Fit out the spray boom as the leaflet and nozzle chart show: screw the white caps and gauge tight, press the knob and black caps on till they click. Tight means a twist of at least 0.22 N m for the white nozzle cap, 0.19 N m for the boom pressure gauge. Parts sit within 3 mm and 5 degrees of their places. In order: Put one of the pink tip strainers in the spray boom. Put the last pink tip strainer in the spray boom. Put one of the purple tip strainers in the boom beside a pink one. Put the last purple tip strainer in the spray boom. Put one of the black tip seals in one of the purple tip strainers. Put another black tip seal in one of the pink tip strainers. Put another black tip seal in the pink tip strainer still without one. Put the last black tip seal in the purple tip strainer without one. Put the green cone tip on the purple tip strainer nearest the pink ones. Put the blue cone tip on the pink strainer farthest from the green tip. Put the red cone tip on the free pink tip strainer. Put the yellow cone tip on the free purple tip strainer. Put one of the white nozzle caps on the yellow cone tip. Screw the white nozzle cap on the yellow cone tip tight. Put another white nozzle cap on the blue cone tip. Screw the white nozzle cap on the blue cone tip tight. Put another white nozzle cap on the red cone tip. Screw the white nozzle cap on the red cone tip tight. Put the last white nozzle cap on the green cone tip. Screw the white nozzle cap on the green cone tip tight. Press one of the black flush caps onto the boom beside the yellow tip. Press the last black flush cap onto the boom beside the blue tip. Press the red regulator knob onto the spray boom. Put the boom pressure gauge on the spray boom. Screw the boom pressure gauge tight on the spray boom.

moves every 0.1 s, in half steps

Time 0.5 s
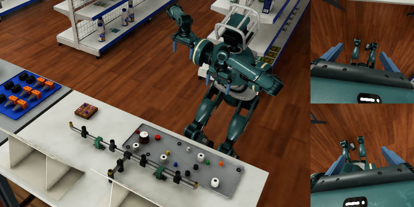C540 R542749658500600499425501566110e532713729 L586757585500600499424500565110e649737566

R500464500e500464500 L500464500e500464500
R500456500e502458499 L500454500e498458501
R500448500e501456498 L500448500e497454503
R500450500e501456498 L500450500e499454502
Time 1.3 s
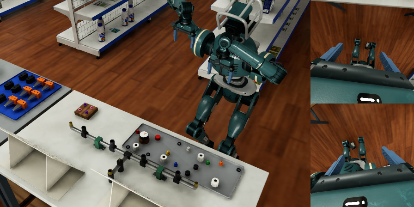C540 R542730658500600499425501566110e532695729 L586738585500600499424500565110e649719567

R500460500e500458500 L500458500e500458500
R500460500e500458500 L500458500e500458500
R500460500e500458500 L500460500e500460500
R500458500e500458500 L500458500e500458500
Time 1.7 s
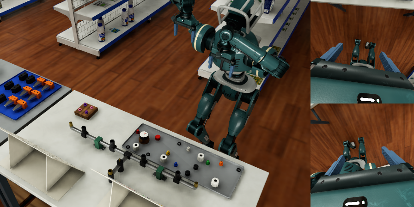C540 R542721658500600499425501566110e532686729 L586729585500600499424500565110e649710567

R500460500e500458500 L500460500e500460500
R500458500e500458500 L500458500e500458500
R500460500e500458500 L500462500e500460500
R500458500e500458500 L500460500e500458500
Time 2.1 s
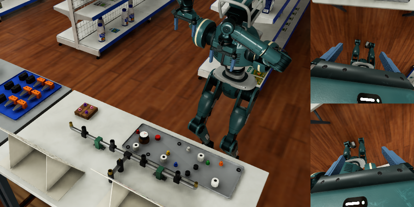C540 R542712658500600499425501566110e532677729 L586720585500600499424500565110e649701567

R500458500e500458500 L500458500e500458500
R500458500e500458500 L500458500e500458500
R500458500e500458500 L500458500e500458500
R500458500e500458500 L500458500e500458500
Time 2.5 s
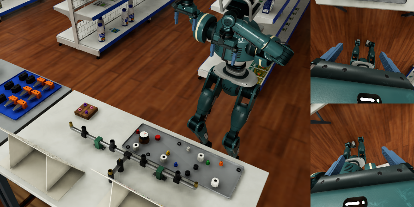C540 R542703658500600499425501566110e532668729 L586711585500600499424500565110e649692567

R500458500e500458500 L500458500e500458500
R500460500e500458500 L500458500e500458500
R500458500e500458500 L500458500e500458500
R500460500e498460501 L500460500e500460500
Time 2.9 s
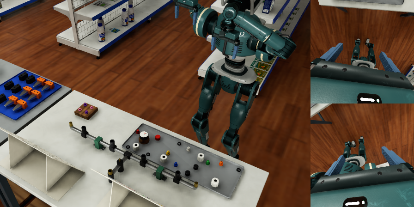C540 R542694658500600499425501566110e532659729 L586702585500600499424500565110e649682567

R500468500e496462501 L500468500e501462498
R500478500e497468503 L500478500e503470497
R500486500e499480502 L500488500e501482498
hold
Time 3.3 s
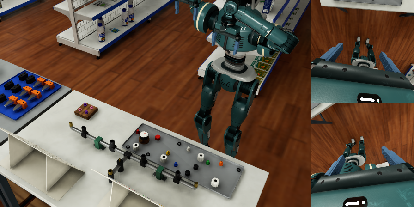C540 R542688658500600499425501566110e532652730 L586697585500600499424500565110e649676566

L500498500
hold
hold
hold
B501499499
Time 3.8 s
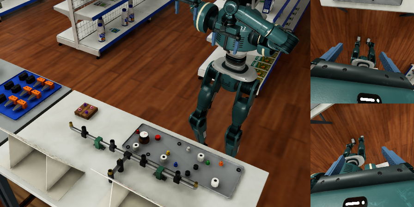C540 R542688658500600499425501566110e532652730 L586696585500600499424500565110e649676566

B505497497
B513494494
B521491490
B528487486
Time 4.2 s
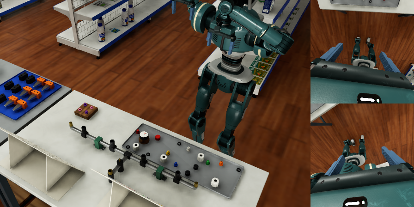C540 R536688657500600499426501567110e528652729 L578696583500600499425500566110e643676564

B535483482
B541480479
B547477477
B552474474
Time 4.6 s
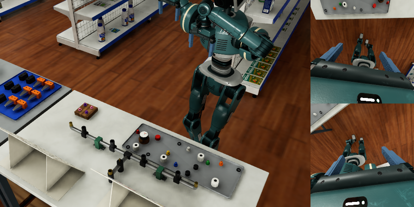C540 R515688655500600499431501572110e513652728 L553696579500600499430500571110e618676556

B556472472
B558471470
B561470469
B563468468
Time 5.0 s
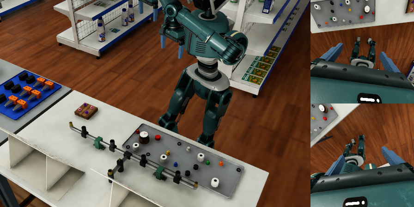C540 R487688654500600499437501578110e492652727 L517696575500600499436500577110e581676546

B564468467
B564468467
B562469468
B560469470
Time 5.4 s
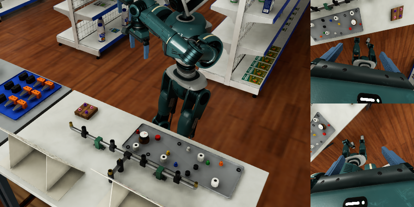C540 R456688657500600499445501584110e469652729 L479696575500600500444500583110e540676540

B558471471
B555473472
B550476475
B544478478
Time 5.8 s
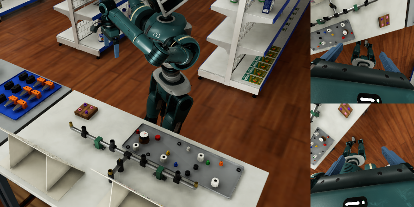C540 R431688661500600499452501588110e449652732 L447697578500600500451500587110e504676538

B538481480
B532485483
B525488487
B518491491
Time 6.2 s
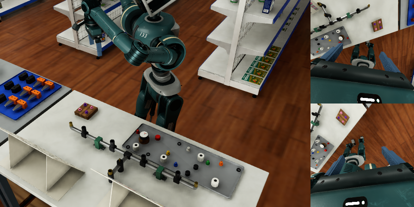C540 R417688665500600499456501590110e437652735 L429697581500600500455500589110e482676539

B510495495
hold
hold
hold
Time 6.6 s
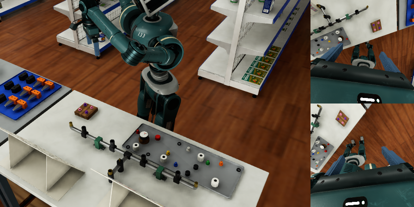C540 R416688665500600499457501590110e435652735 L428696581500600500455500590110e478676539

hold
hold
hold
hold
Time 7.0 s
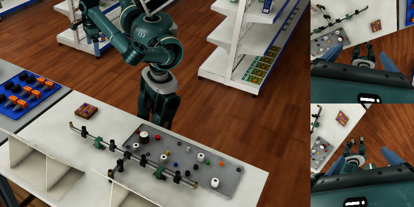C540 R416688665500600499457501590110e435652735 L427696581500600500455500590110e478676539

R497510505 L499512502500500500460e504496499
R491524513 L494530508500500500460e510490499
R484546525 L488554516500500500460e513486501
R480566534 L485576523500500500460e509488502
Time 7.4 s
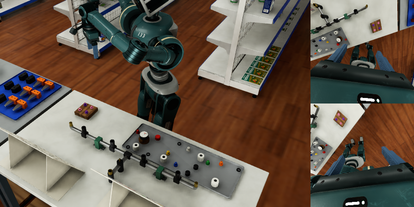C540 R414695669500600499457501590110e434655739 L426705583500600499455501589082e480674539

R476580542 L482592525500500500460e496504499
R473586545 L480600526502500499460e481524499
R471588547 L480602526502500499460
R471586545 L481602528500500500465
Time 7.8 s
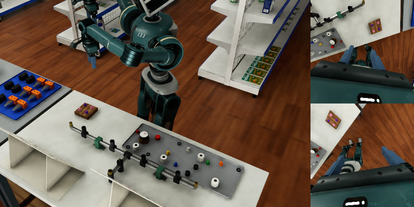C540 R408714678500600499457501590110e430667749 L421726589500600500455500589046e477678539

R474580542 L481600528
R477572539 L481602528
R482554527 L481602528
R490532517 L480600526502500501500
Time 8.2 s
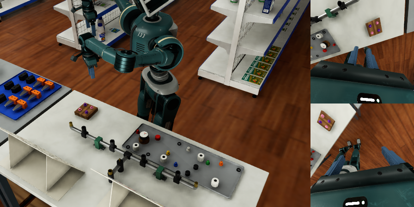C540 R404728685500600499457501590110e427680756 L417748595500600499455501589025e468688541

R496514507 L482600525
L482600525
R500500500502500499500 L480600526
L479602528
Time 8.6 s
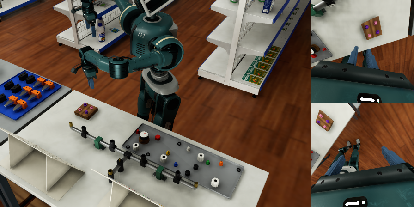C540 R403729686500600500457500590110e427681757 L412770600500600500455500589025e461699544

L481602528
L482602525
L482600525
L482598525
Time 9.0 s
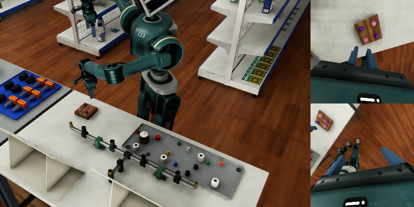C540 R403729686500600500457500590110e427681756 L408792606500600500455500589025e454712551

L485584521
L488566516
L492544510
L497524505
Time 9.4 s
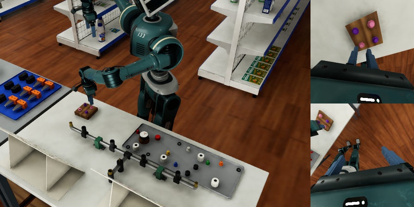C540 R403729686500600500457500590110e427681756 L406805608500600500455500589025e451721557

L499510502
hold
hold
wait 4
L501506498
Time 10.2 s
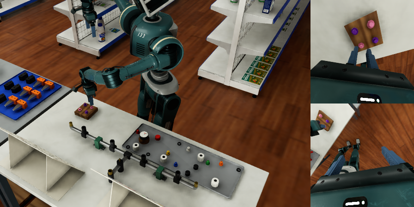C540 R403729686500600500457500590110e427681756 L406806609500600500455500589025e451722557

L503516495
L503526495
L501530498
L500526500
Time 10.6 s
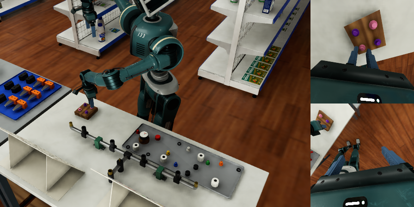C540 R403729686500600500457500590110e427681756 L406811608500600500455500589025e451725557

L500516500e499504504
Le499498502
L500502500
hold
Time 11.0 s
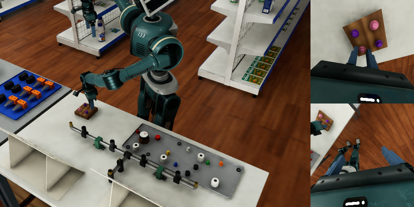C540 R403729686500600500457500590110e427681756 L406813608500600500455500589025e451725558

L500500500500500500484
hold
hold
hold
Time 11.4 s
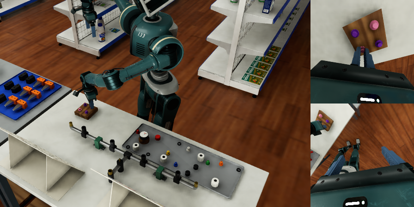C540 R403729686500600500457500590110e427681756 L406813608500600500455500590011e451725558

hold
hold
L500500500500500500497
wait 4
L500488500
L499474498
L501460496500496500500
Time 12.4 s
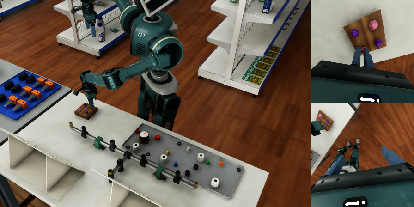C540 R403729686500600500457500590110e427681756 L406810608500600500455500589011e451724557

L505452488500492500500
L516450465500484500500
L527454439500478500500
L537460420499476498500
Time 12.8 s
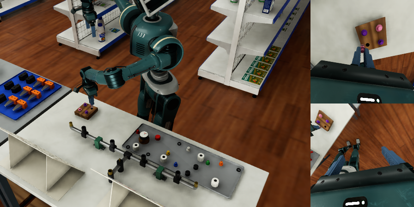C540 R403729686500600500457500590110e427681757 L409800601499600500446500584011e456717549

L540466411499476498500
L541470406500476500500e564470431
L541474406500476500500e570472438
L542476408499476498500e572478444
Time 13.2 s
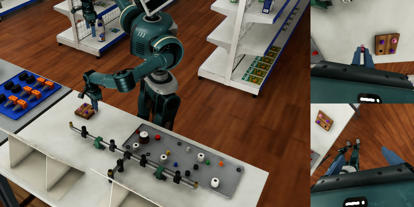C540 R403729686500600500457500590110e427681757 L418793581499600500432499573011e470710534

L543478406499476498500e581484445
L543478406500476500500e581484454
L545484405499478498500e582488460
L541480406499478498500
